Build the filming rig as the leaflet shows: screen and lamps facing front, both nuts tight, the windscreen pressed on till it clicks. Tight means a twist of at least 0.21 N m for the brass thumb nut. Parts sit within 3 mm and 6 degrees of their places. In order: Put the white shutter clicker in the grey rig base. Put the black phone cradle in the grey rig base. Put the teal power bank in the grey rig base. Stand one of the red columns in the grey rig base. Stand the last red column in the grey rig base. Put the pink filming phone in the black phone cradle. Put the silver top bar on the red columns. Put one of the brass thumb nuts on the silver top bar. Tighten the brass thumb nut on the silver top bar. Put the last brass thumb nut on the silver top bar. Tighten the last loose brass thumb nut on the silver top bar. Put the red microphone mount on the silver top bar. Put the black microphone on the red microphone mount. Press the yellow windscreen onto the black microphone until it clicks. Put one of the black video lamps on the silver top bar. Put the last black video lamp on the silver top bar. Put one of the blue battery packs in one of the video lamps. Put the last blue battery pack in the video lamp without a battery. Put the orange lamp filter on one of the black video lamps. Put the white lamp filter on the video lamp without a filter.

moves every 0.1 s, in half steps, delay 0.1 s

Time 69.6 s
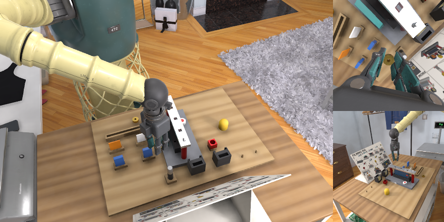C547 R487682385500600500571500430025e378573398

R562472525499410499500e538516498
R562476525500412497500e541516498
R559484525500416500500e543522497
R555490520500424500500
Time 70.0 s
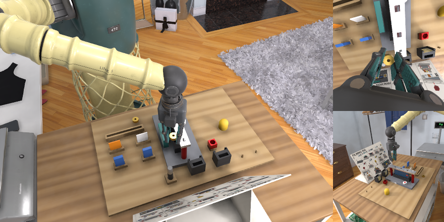C547 R502676391500600500600500496025e389577397

R539506516500444500500
R522514510501468499500
R508512506501486499500
hold
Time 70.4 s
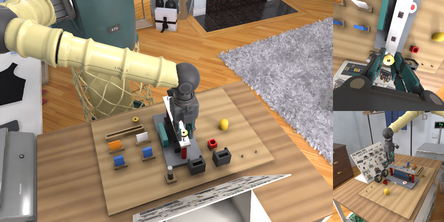C547 R508678393500600501597500525025e394580397

hold
hold
R500502500
R500506500497500500500
R500510500
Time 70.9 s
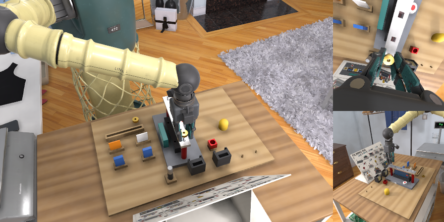C547 R508678393500600500597499525025e394580397

R501510501
R501510501
R500508500
R500506500
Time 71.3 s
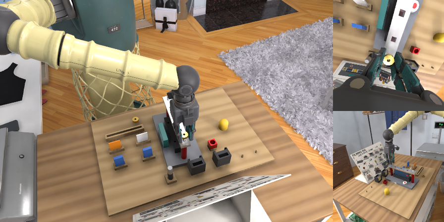C547 R508681393501600499597500525025e395581397

R499508501
R500510500
R500510500
R500508500
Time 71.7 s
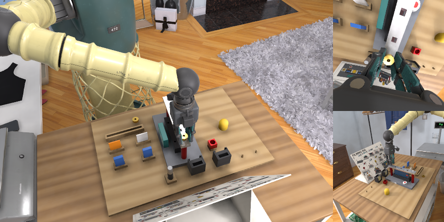C547 R508683393500600499597500525025e395582397

R500510500
R500508500e499512496
Re497508497
hold
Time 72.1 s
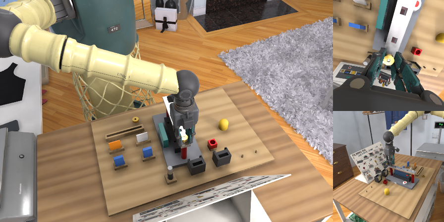C547 R508684393501600500597499525025e395583396

hold
R500502500500542500500
R500502500499584499500e509476510
R500500503499604499500
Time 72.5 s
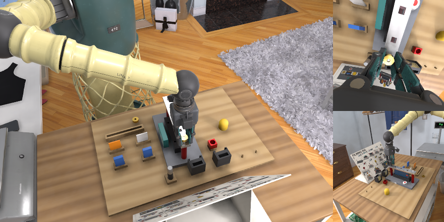C547 R508684393501600500600499504025e396581397

R501500501499608499500e515470514
R501500501500608500500
R500500500500608500500e519468518
R501500501497608500500e520466520
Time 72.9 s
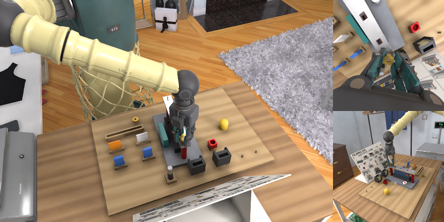C547 R508684393500600500580499440025e399576400

R500500500497608500500
R500500500499610499500e524462524
R500500500497612500500
R500500500497612500500e531462529
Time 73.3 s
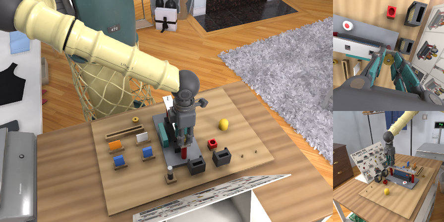C547 R508684393500600500511500401025e403568404

R501500499497614500500
R501500499497614500500
R501500499497614500500e537460539
R501500499499614501500
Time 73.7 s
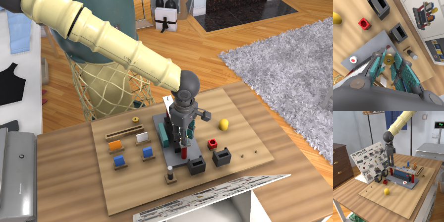C547 R508684393500600500433500426025e410559411

R500500497499614501500
R500500497497612500500e544462546
R500500497496614501500
R500500497499614501500
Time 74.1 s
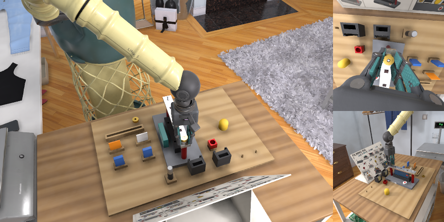C547 R508684394500600501400500501025e418552420

R499500499499614501500e549468552
R499500499497614500500
R497500497499614501500
R497500497499588501500e544484547
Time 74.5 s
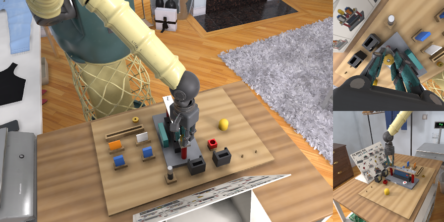C547 R508684394501600501435500576025e428545431

R499498499497542503500
R497498497499510501500
hold
R499498499
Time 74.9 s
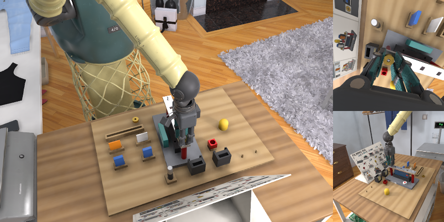C547 R508685393500600501470499595025e433543437

hold
R500500500
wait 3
R500500500500500500514
R500500500500500500511
hold
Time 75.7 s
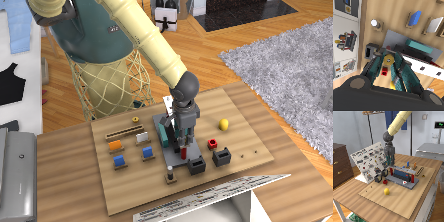C547 R508685393500600501471499596033e433543437

hold
R501498501500480500500
R501498501500436500500
R500500500500400500500e452520449
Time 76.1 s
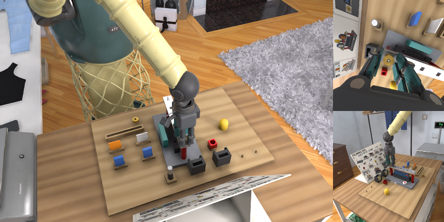C547 R508684393500600501459499591036e431543434

R499502499500386500500
R499500499500384500500e445532442
R501500501500384500500
R501500501500384500500e451538445
